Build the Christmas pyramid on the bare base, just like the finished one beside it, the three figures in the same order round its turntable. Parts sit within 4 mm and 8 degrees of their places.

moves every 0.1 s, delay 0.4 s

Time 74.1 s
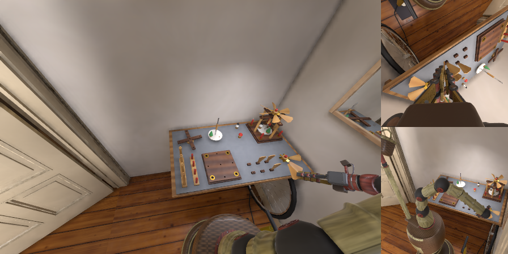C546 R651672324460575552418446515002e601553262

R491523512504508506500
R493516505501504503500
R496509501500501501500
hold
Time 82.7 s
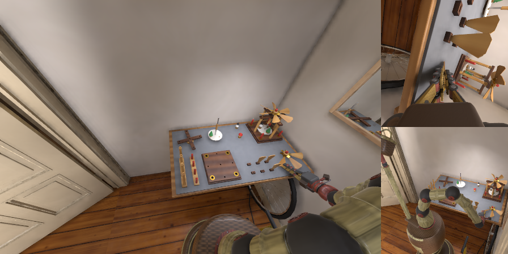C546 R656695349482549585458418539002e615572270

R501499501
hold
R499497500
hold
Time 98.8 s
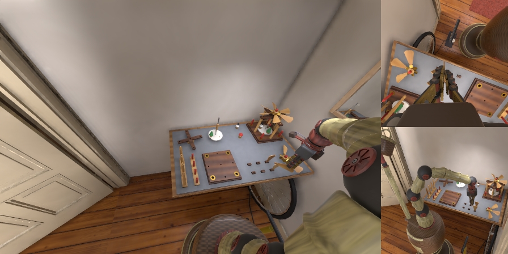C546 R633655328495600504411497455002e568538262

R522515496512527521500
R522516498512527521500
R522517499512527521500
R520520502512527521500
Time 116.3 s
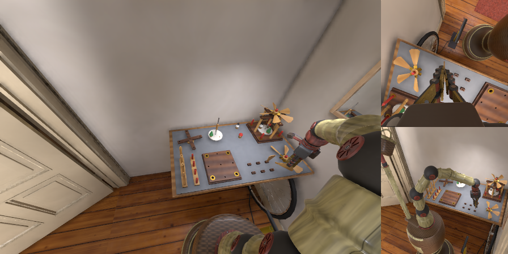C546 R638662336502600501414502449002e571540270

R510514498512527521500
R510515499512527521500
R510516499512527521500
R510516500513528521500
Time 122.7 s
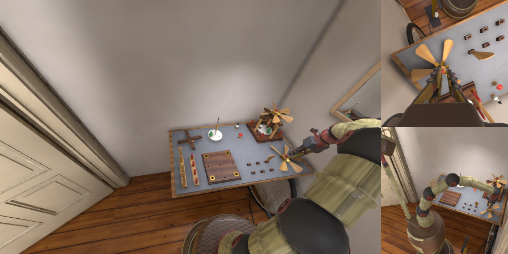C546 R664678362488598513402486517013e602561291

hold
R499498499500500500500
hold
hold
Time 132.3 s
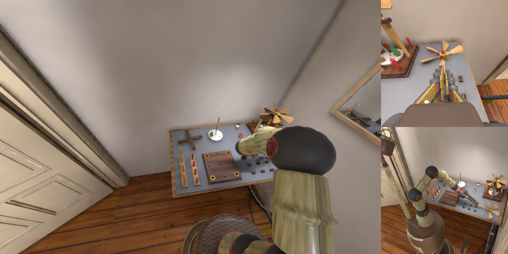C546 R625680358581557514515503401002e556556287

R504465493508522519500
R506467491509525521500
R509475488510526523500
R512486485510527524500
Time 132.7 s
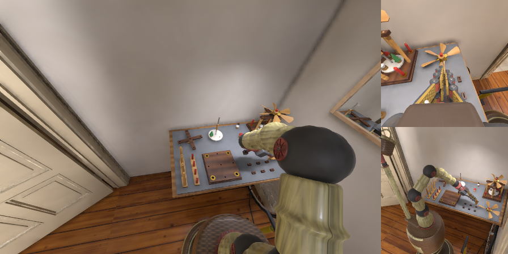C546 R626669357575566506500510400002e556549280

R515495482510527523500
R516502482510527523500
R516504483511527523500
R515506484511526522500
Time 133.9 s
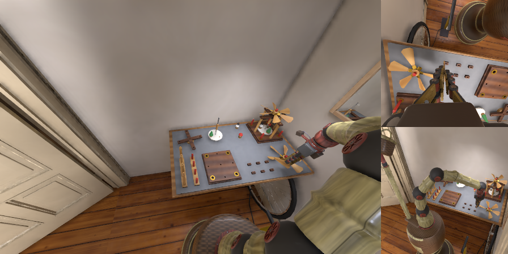C546 R640665341485598510406489467002e580544274

R512517492512527521500
R512517493512527521500
R511520494511526521500
R508525495511525519500
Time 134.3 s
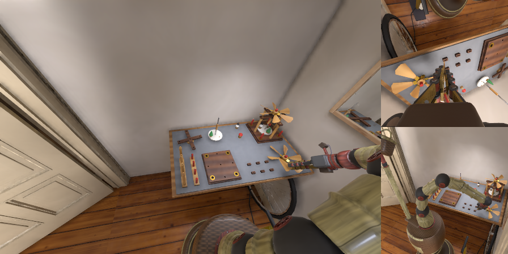C546 R647673337462583541410457505002e598552270

R505528496510522517500
R501528497508518514500
R499524499505512509500
R498517500502506504500
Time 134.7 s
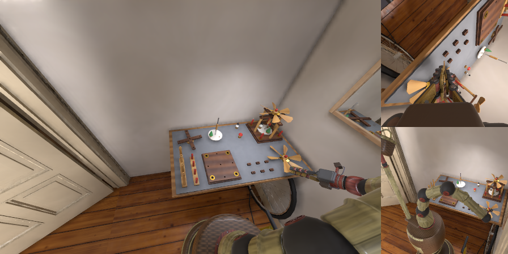C546 R652681336460564565431432524002e608560266

R499509500
hold
hold
hold
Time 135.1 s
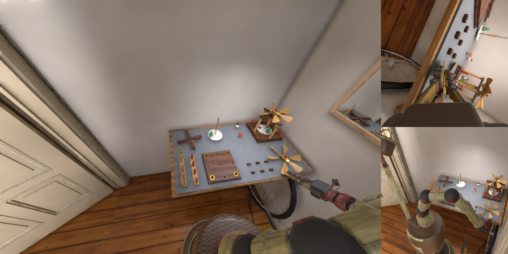C546 R653692335466550580451418531002e618570264

hold
hold
R498498499
R497498499
hold
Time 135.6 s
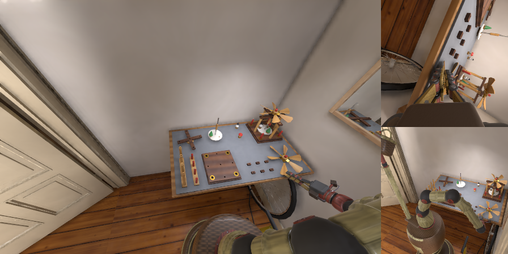C546 R653694335467550580451419531002e619572264

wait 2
R501500502501501501500
R502502504502501501500
R503501505
R503499505
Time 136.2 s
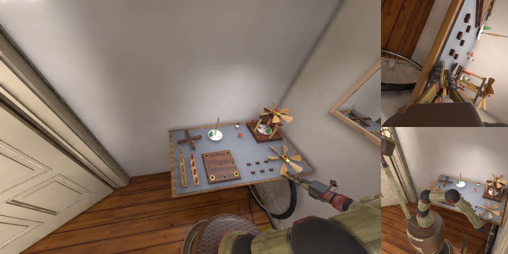C546 R653694335467550580451419531002e619572264

R502498505
R501498504
R501498502
R501497501
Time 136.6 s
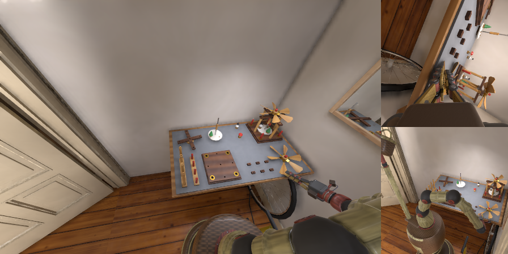C546 R654695337467549581452417530002e620574265

R501499501
R500500502
R500499502
R501498503
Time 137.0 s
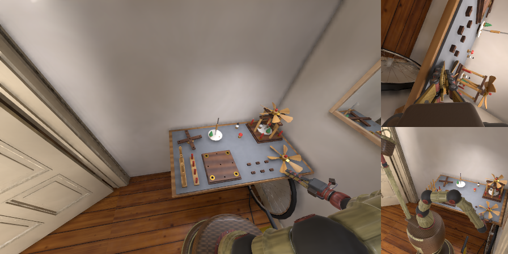C546 R655695339467549581452418530002e621574265

R502498504
R502499504
R501498503
R501498503
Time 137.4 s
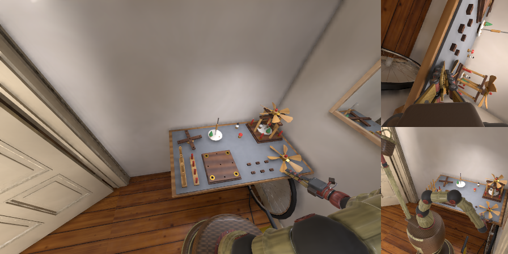C546 R655695340467549581452418530002e621575266

R501498503
R501498502
hold
hold
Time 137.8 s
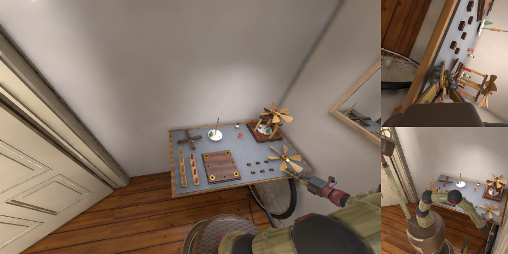C546 R656695342467549581452417530002e621576267

hold
R499498499500500500510
R499498499500500500507
hold
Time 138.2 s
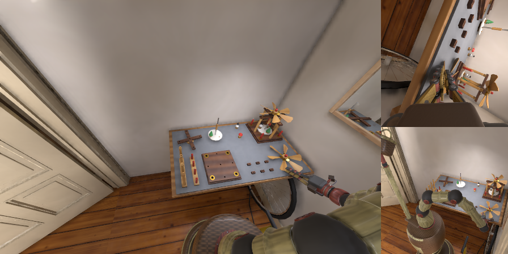C546 R657695343467549581452418530002e622576268

hold
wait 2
R500496496
R502492490
R504488486500499499500
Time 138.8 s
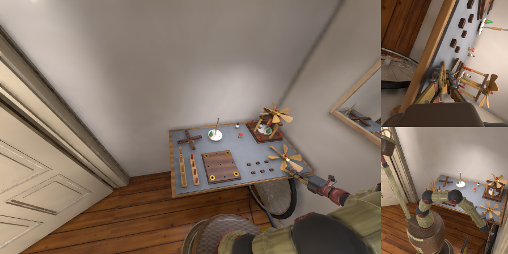C546 R657695343467549581452418530010e622576268

R504484485499498497500
R503476488496493494500
R502466491493487489500
R498458497490481484500
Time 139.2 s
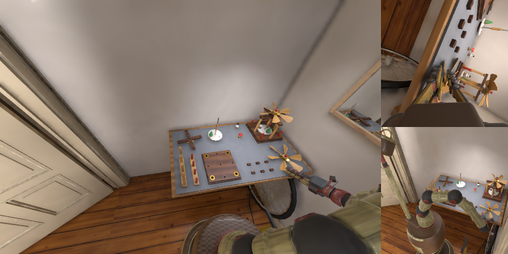C546 R658694341467549581452418530013e621575266

R491452503487476480500
R483454513486475480500
R476461523488477481500
R470469531489479483500
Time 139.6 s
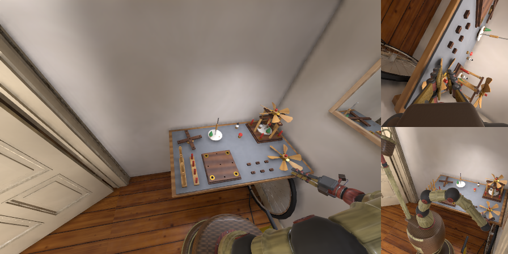C546 R659685336464556575442424529013e617567264

R467474534490481484500
R466476535491482485500
R466477535492483486500
R466477534492483487500
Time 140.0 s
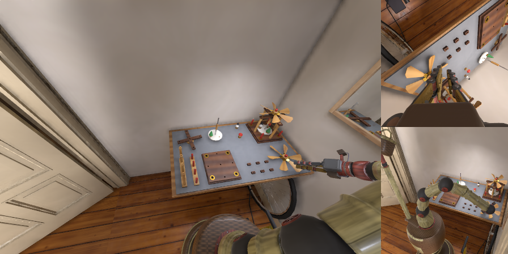C546 R652666343463581546413452514013e597551272

R465478534492482487500
R463480534494481487500
R462482533495480489500
R461482532495479490500
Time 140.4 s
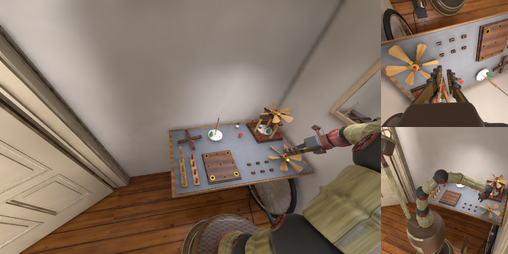C546 R640657356472592528404472497013e587546277

R460483531496478491500
R458485530497477492500
R457486529498476493500
R456488529498476495500
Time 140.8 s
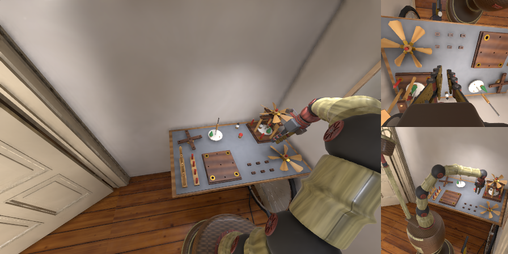C546 R625649371485598511405489471013e577544283

R455489528499475496500
R454491527500474497500
R454492526500473498500
R453493524500473500500
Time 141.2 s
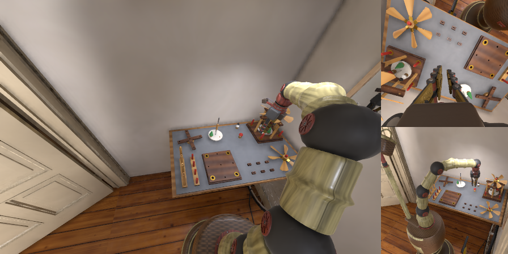C546 R607643384496600502420498441013e568544290

R453494525500473501500
R453494525500473501500
R453494524501473500500
R454494523501473500500
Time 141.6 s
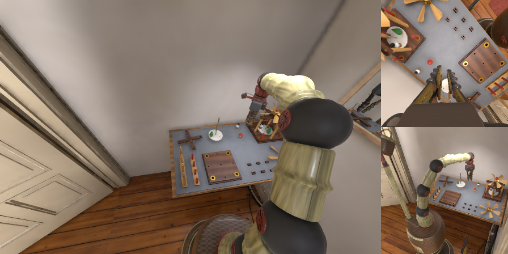C546 R586639398501600500453500412013e560546299

R457494522500474501500
R464496519500477501500
R472498515500481501500
R481499509501485501500
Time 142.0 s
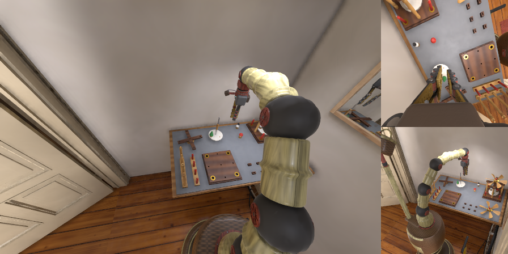C546 R565637408501600500492500400013e553550305

R491501503501489501500
R498501500500493501500
hold
hold
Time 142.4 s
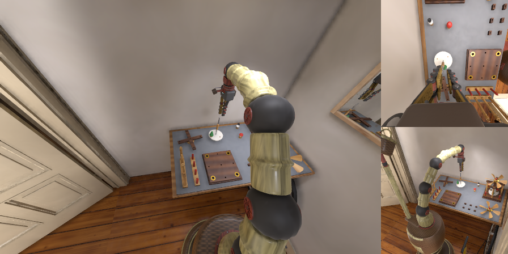C546 R550636416501600499524499403013e548554311

hold
hold
hold
hold
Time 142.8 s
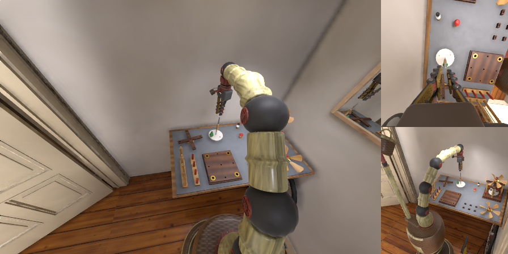C546 R549637417500600499533499405013e548554312

R503499498
hold
R503498498
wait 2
R501504498501500500521
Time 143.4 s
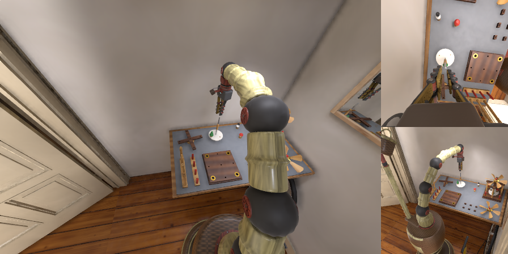C546 R549637417500600500532500405013e548554312

R501509497
R501512497
R501512497
R502517497
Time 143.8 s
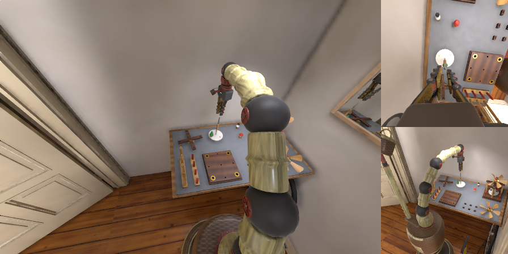C546 R550637417500600500532500405013e548554312

R502522498
R501530498
R501536499
R501539499
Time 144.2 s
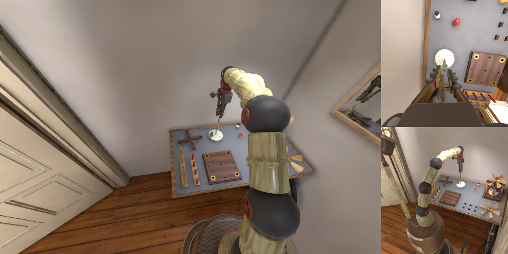C546 R550642416500600500532500405019e548554312

R501537499
R501530499
R501523499
R501516498
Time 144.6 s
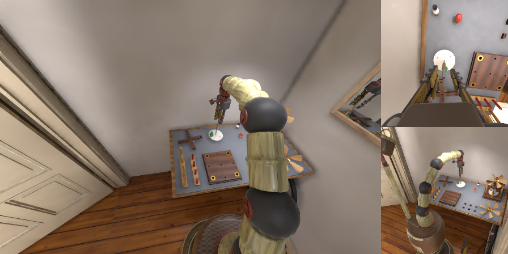C546 R550655416500600500532500405034e549557314

R501510498
R501503499
hold
hold
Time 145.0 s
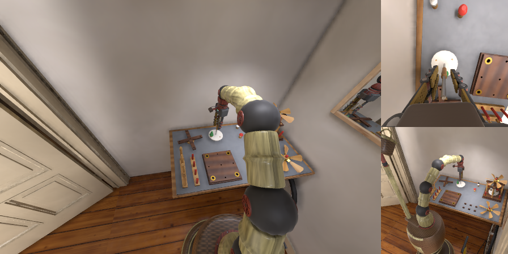C546 R550670416500600500532500405034e549561317

hold
R501499499500500500466
hold
hold
hold
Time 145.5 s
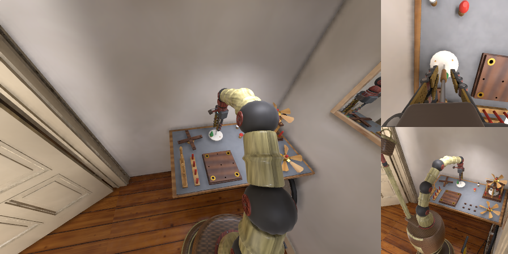C546 R550673416500600500532500405034e549562318

hold
hold
hold
hold
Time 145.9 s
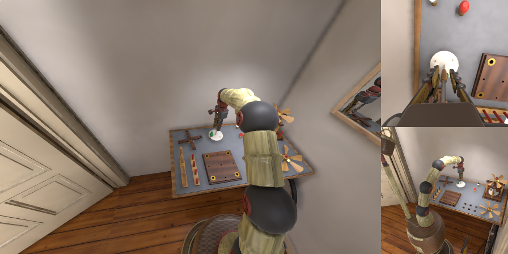C546 R550673416500600500532500405025e549562318

hold
hold
R501494498
R501488498
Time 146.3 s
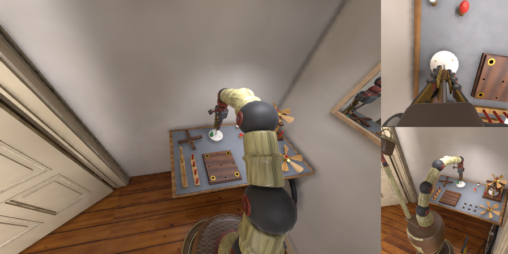C546 R550673416500600500532500405013e549562318

R501482499
R501480498
R500478492500499500500
R500478481500497500500
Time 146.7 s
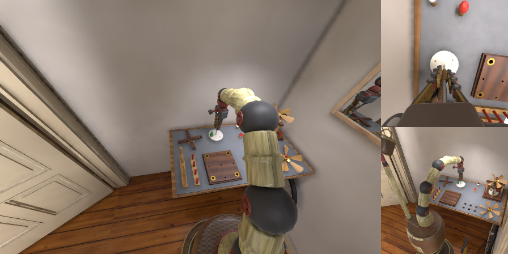C546 R550672416500600500532500405013e549562318

R501481468500495500500
R501486455500493500500
R501490448499492500500
R500492445499492500500
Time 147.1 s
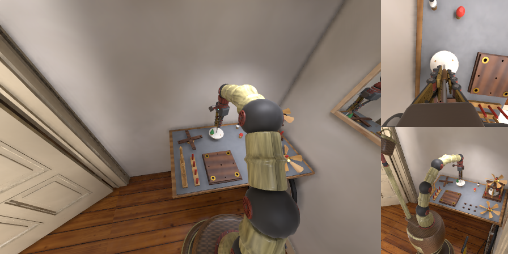C546 R550664414500600500533500406013e549559315

R500494445499492500500
R501495444499491500500
R501495444499491500500
R501496445499492500500
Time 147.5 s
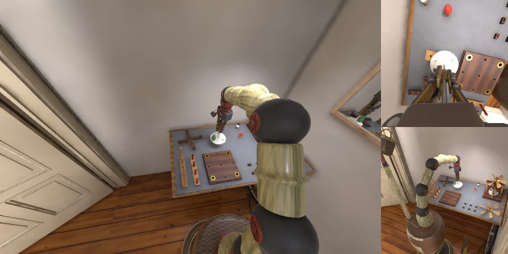C546 R550659395500600501543501410013e548548300

R500497449498493500500
R500500456498493500500
R501505466499494500500
R501511476499496500500
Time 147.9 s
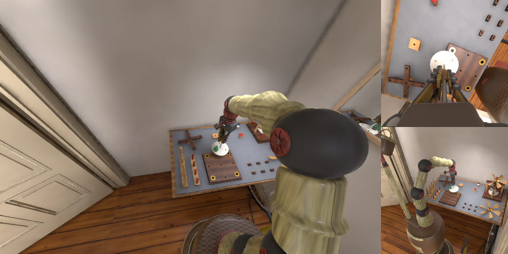C546 R550658371500600501554501416013e548539280

R501514486
R501512494
R501507498
R501502498
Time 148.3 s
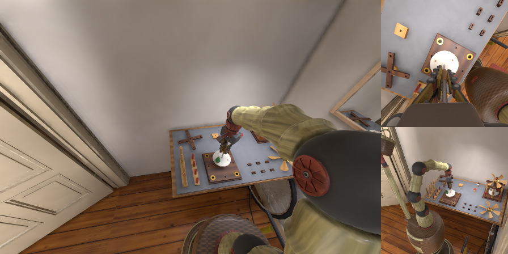C546 R550660355501600501562500422013e548536265

hold
R501498499
hold
hold
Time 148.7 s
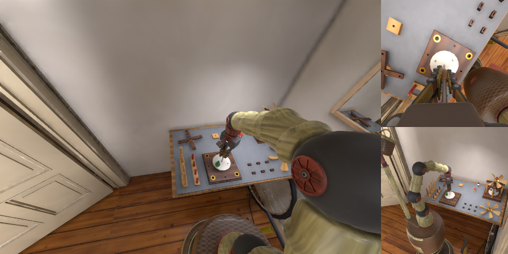C546 R550665352501600500563499422013e548536265

hold
R500498500
hold
hold
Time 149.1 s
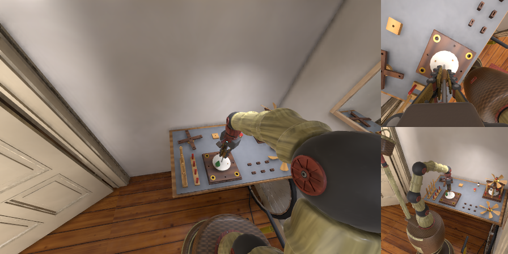C546 R550665352501600500563499422013e548536265

hold
R502501497
R503503496500498500500
R503503496500489500500
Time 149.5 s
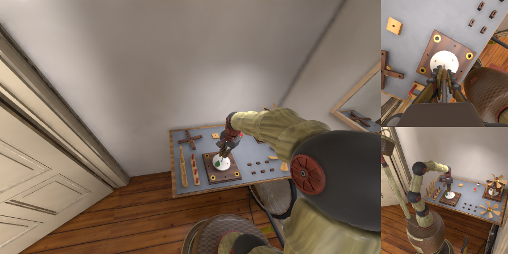C546 R550665353501600500563499422013e548537266

R502501498500479500500
R501500499500472500500
R501500500500469500500
R501500499500468500500
R501500499500468500500
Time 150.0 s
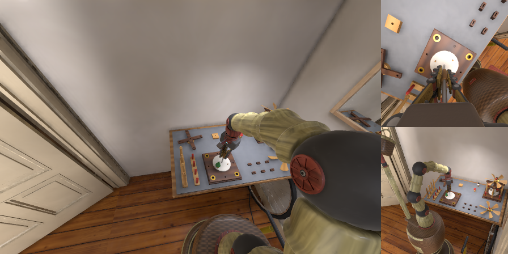C546 R550666352501600500568499427013e548537266

R500500499500469500500
R500500499500470500500
R501502499500476500500
R501503499500483500500
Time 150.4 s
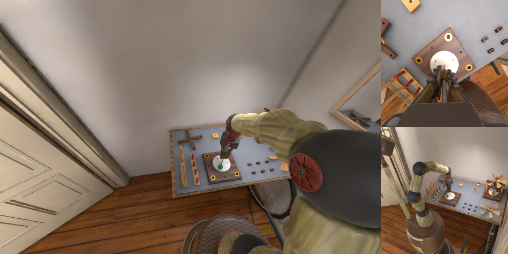C546 R550667352500600500593499463013e548537266

R501503499500490500500
R501502499500495500500
R501501499
hold
